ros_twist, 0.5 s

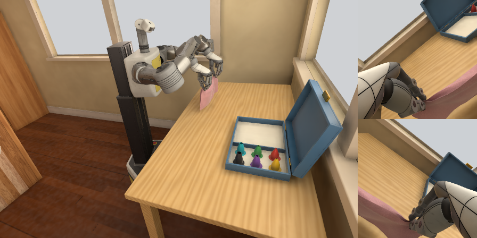R 456 -220 161, 0 0 -100, 96 -27 0, 0, tips 17 39 135, 25 52 135, 5 50 135, -11 46 60. L 518 -1 159, 0 1 -100, -96 27 0, 0, tips 17 -40 135, 26 -53 135, 6 -52 136, -11 -47 60. Base. Camera 511 -1306 601, -18 84 -51, 98 15 -9

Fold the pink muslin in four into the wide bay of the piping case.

right_twist: {linear: {x: 0.118, y: -0.033, z: -0.072}, angular: {x: 0.00, y: 0.00, z: 0.00}}
right_gripper: {position: 0.000}
right_thumb: {thumb_x: 0.000, thumb_y: 0.000, thumb_z: 0.000}
right_index: {index_x: 0.000, index_y: 0.000, index_z: 0.000}
right_middle: {middle_x: 0.000, middle_y: 0.000, middle_z: 0.000}
right_ring: {ring_x: 0.000, ring_y: 0.000, ring_z: 0.000}
left_twist: {linear: {x: 0.116, y: -0.035, z: -0.069}, angular: {x: -0.02, y: -0.01, z: 0.00}}
left_gripper: {position: 0.000}
left_thumb: {thumb_x: 0.000, thumb_y: 0.000, thumb_z: 0.000}
left_index: {index_x: 0.000, index_y: 0.000, index_z: 0.000}
left_middle: {middle_x: 0.000, middle_y: 0.000, middle_z: 0.000}
left_ring: {ring_x: 0.000, ring_y: 0.000, ring_z: 0.000}
cmd_vel: {linear: {x: 0.000, y: 0.000}, angular: {z: 0.000}}
